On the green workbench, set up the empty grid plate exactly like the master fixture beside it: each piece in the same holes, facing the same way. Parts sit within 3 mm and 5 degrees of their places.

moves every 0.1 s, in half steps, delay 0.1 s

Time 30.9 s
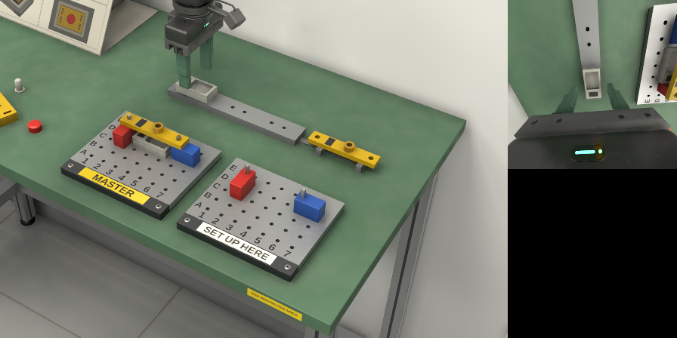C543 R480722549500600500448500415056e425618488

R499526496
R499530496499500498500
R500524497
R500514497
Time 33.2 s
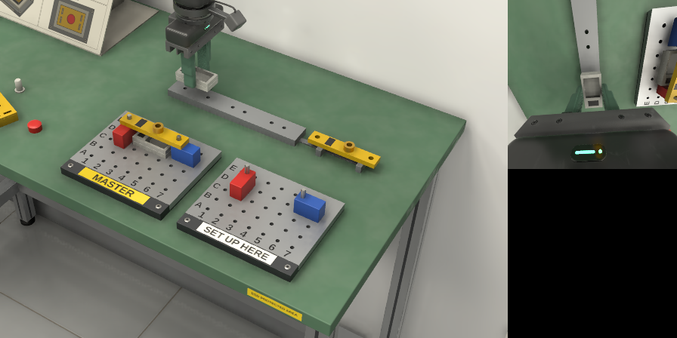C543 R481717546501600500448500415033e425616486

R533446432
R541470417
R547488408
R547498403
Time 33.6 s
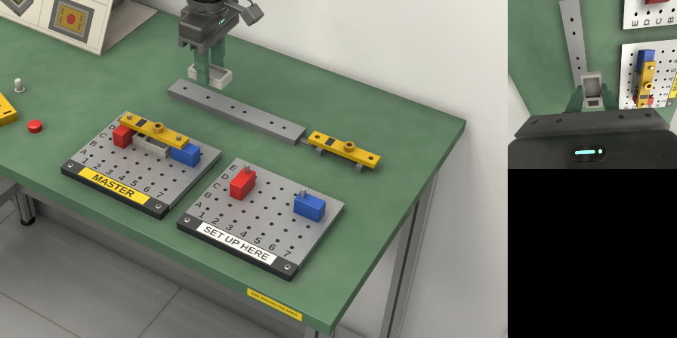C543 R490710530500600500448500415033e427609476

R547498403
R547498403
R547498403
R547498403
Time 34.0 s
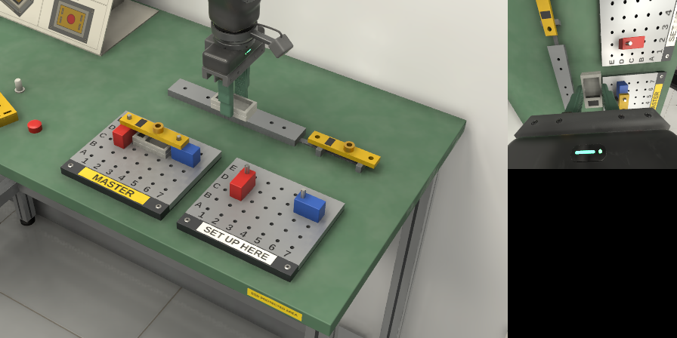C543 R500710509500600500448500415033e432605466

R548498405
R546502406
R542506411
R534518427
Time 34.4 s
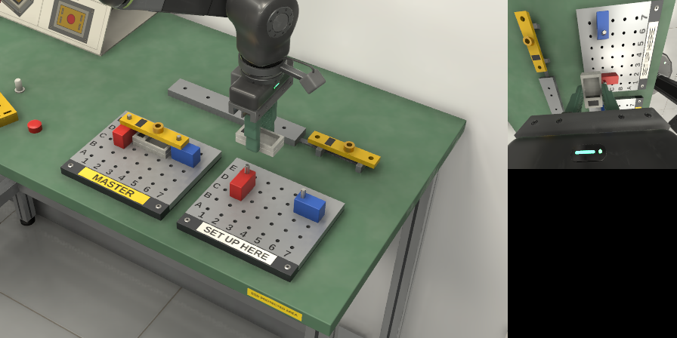C543 R510711489500600500448500415033e438604457

R525532445
R514538471
R505534489
R499520498
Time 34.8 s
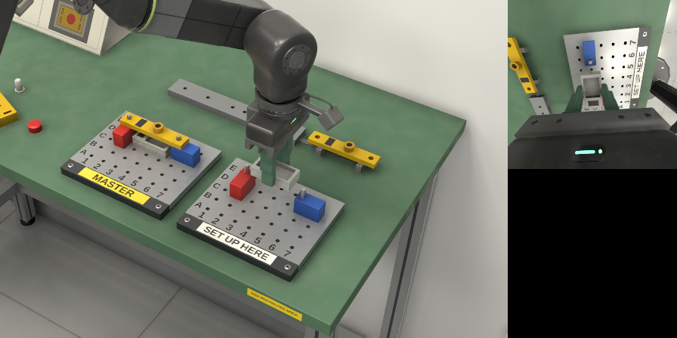C543 R514719481500600500448500415033e442606455

hold
R497500500
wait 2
R499498498
R499500498
R497510500
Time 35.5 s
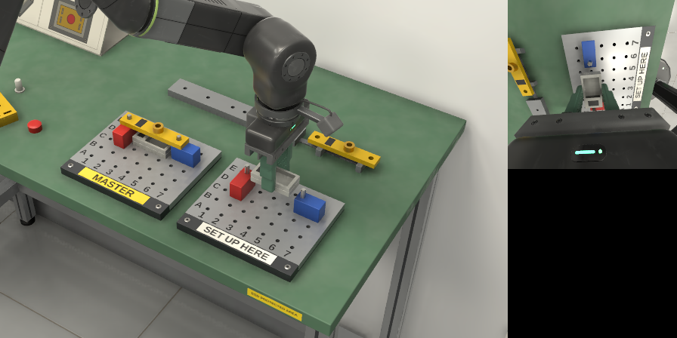C543 R514720481500600500448500415033e443607456

R497520500
R497524500
R497520500
R497514500
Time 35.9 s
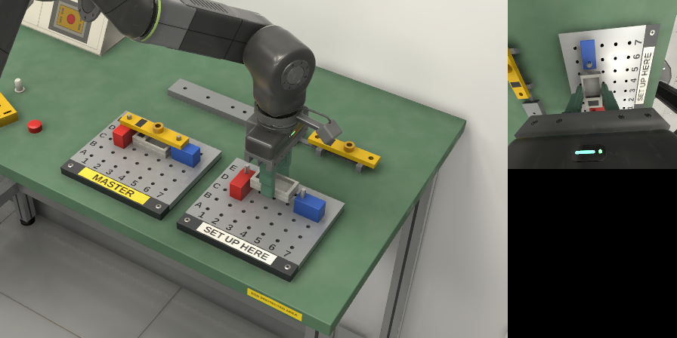C543 R514724481500600499448500415033e445609457

R499510498
R500510500
R499512498
R497510500
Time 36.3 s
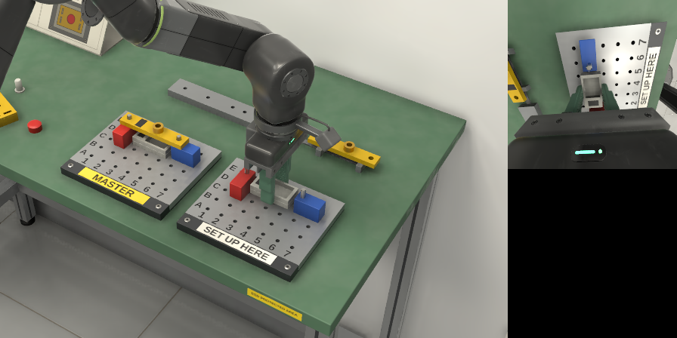C543 R514727481500600500448500415033e446610458

R497506500
hold
hold
R499500498500500500523
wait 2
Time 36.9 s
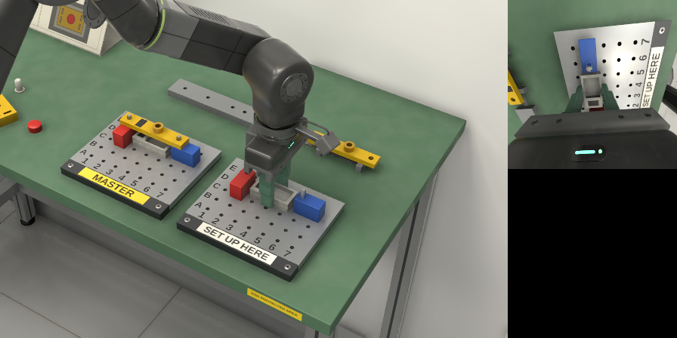C543 R514729481500600499448500415033e446610458

hold
hold
hold
hold
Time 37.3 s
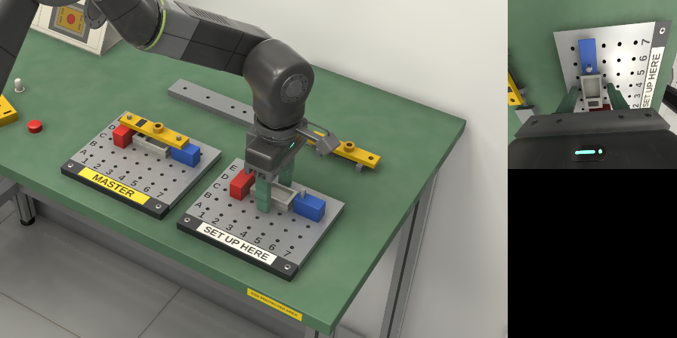C543 R514729481500600499448500415056e446611458

hold
hold
hold
R497500502
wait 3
R499484498
R499466498
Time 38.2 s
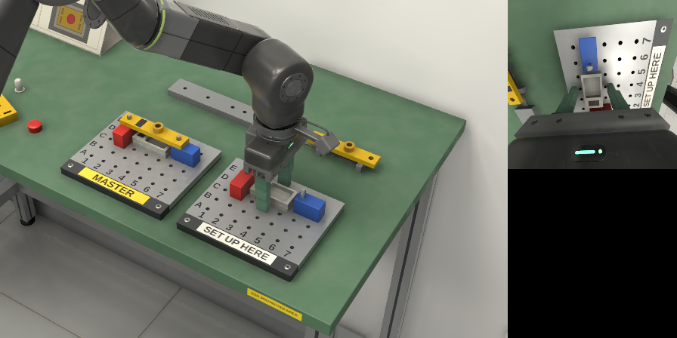C543 R514729482500600499448500415056e446610458

R502452503
R511450512500500500490
R527466528
R542486542
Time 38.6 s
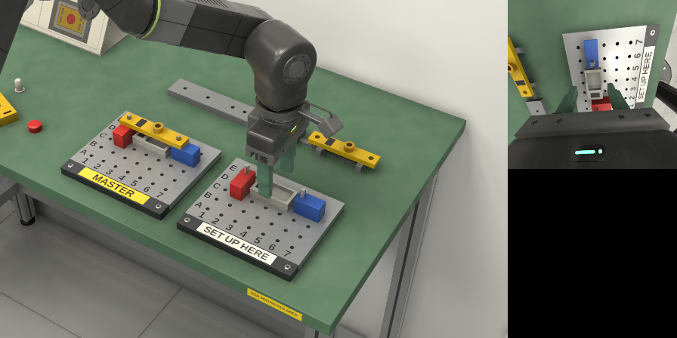C543 R516719483500600499448500415056e444609457

R555498554
R563498561
R565500564
R563502565502500499500
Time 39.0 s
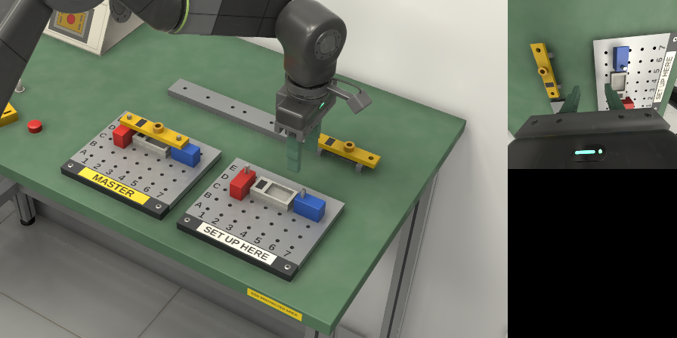C543 R528718495500600499448499415046e453621465

R558506562
R553512553
R539514538
R523512523
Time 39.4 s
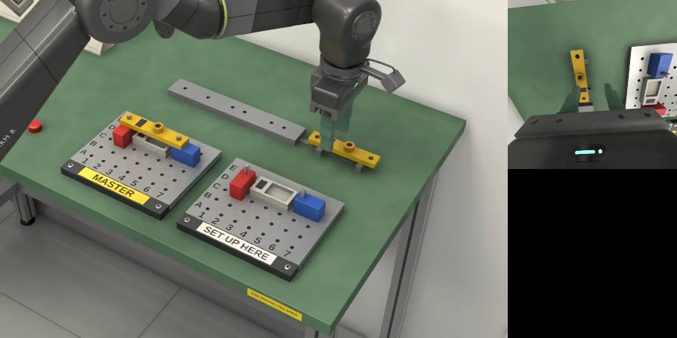C543 R541721508500600499448499415046e460636472

R510506510
hold
hold
hold
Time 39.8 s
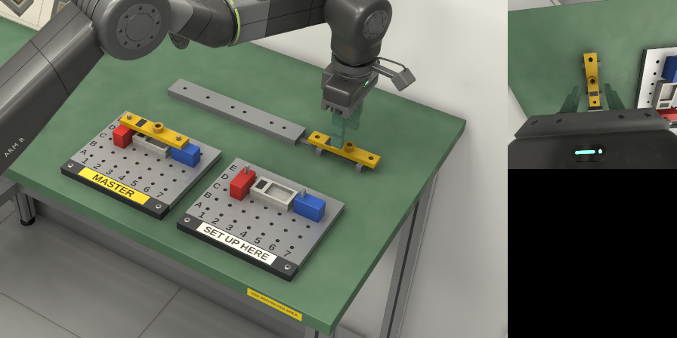C543 R543722510500600500448500415046e462639473

R498508497
R499520496
R500530497501500502500
R500534497
R499528498
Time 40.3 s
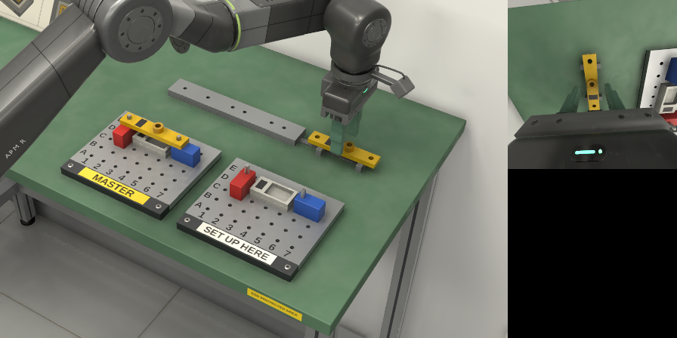C543 R543727510500600500448500415046e463642473

R497516500
R497506500
hold
hold
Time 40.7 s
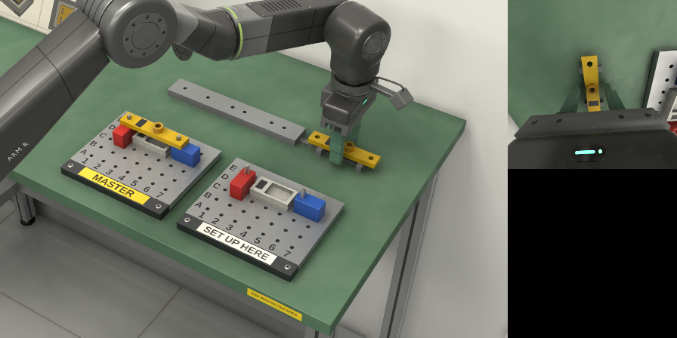C543 R543731510500600500448500415046e463642474

R499498498502500499467
hold
hold
hold
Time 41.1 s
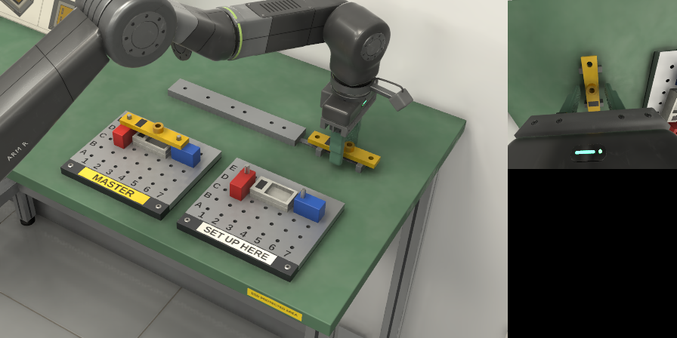C543 R543731510500600501448501415046e463642473

hold
hold
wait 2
R497482500
R495464496
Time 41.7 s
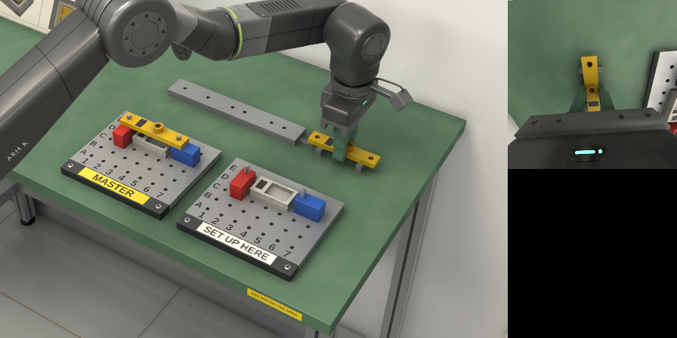C543 R543730510500600501448501415023e463641473

R485440486
R473428472
R454436456
R440458442
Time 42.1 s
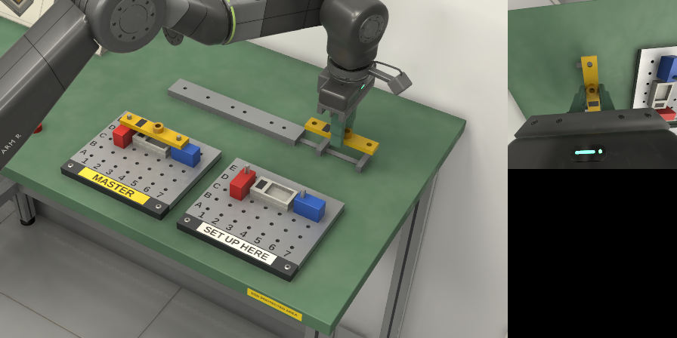C543 R539718506500600501448501415023e457628468

R431478434
R430492432
R430500432
R432502435
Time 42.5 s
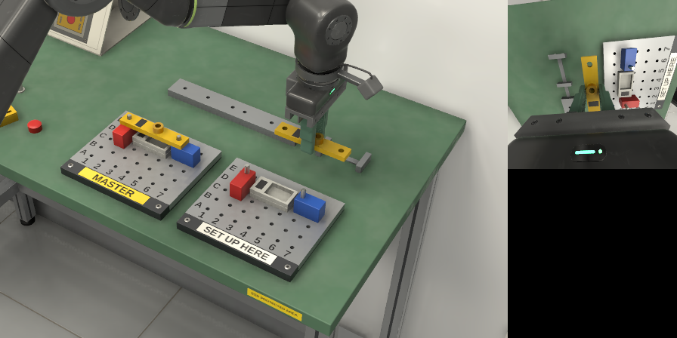C543 R525714492500600501448501415023e447612459

R445506446
R459510460
R477512477
R489510491
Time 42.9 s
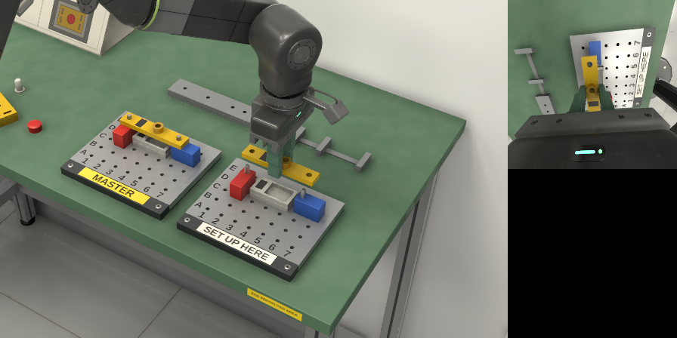C543 R514716482500600501448501415023e442606455

R496506498
hold
hold
hold
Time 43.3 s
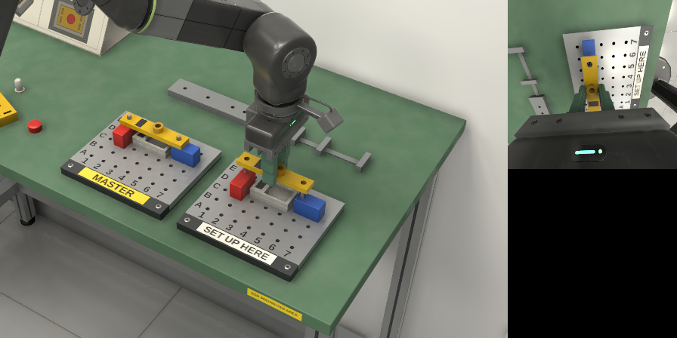C543 R514718481500600501448501415023e442606455

R500502500
R500504500
R499506498
R497506500
R497510500
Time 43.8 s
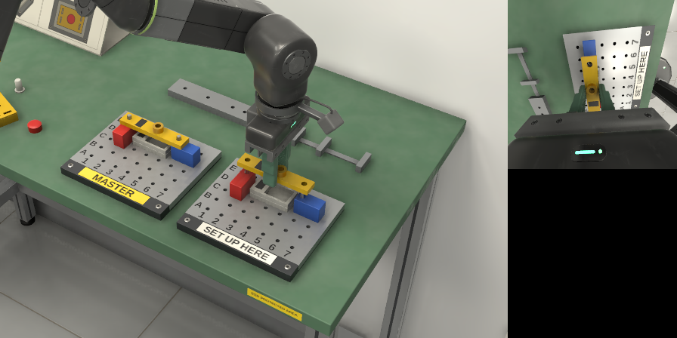C543 R514719481500600501448501415023e443606455

R497512500
R499514498
R499512498
R499508498
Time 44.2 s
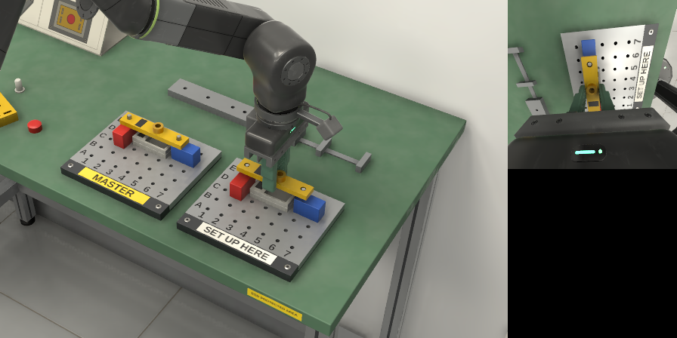C543 R514722481500600501448501415023e444608456

R500504500
R498502501
hold
hold
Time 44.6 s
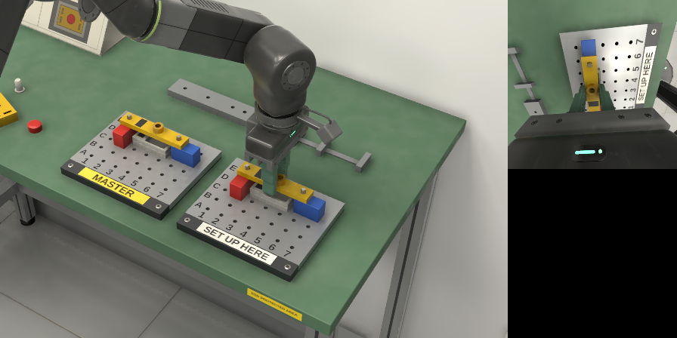C543 R514723482500600501448501415023e444608456

R499502498500500500523
hold
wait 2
R497494500
R497482500
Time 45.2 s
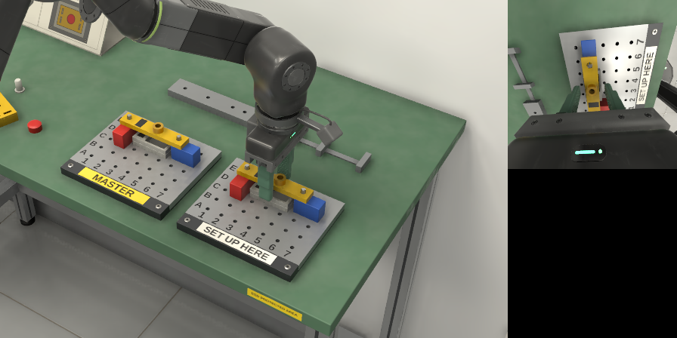C543 R514723481500600501448501415046e444608456

R497468500
R496446498
R492426496
R483412490
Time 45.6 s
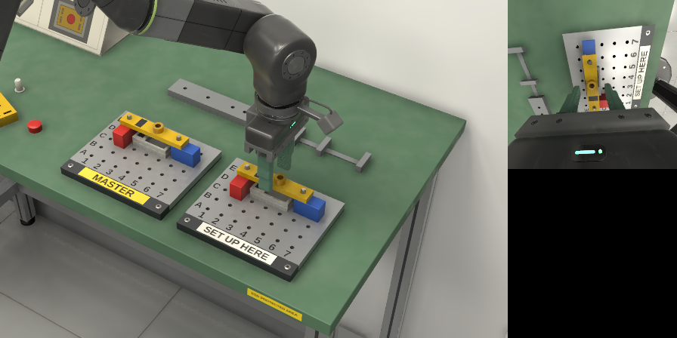C543 R513715481500600501448501415046e440603453

R470408485
R454414476
R443428472
R449450473
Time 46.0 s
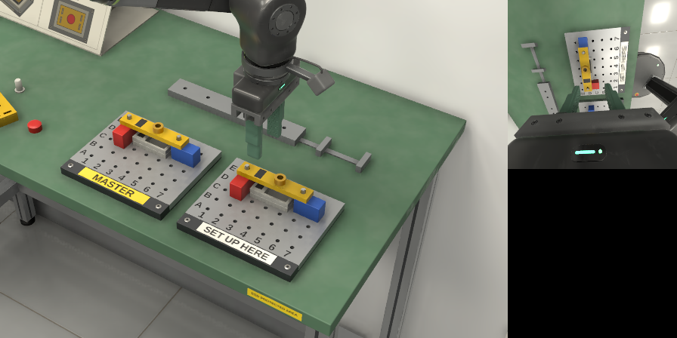C543 R506696478500600501448501415046e427594446

R461470479
R477486489
hold
R499498498
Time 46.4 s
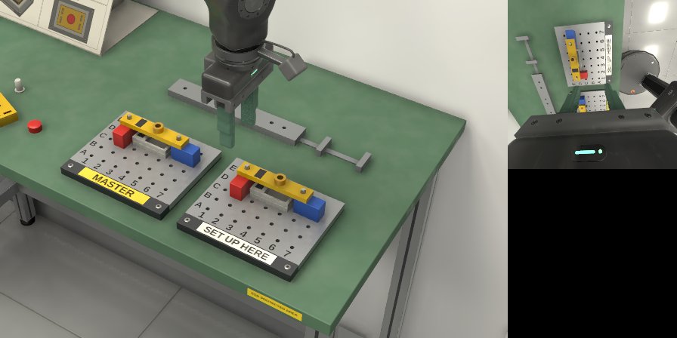C543 R499690474500600501448501415046e422590443

hold
hold
hold
hold
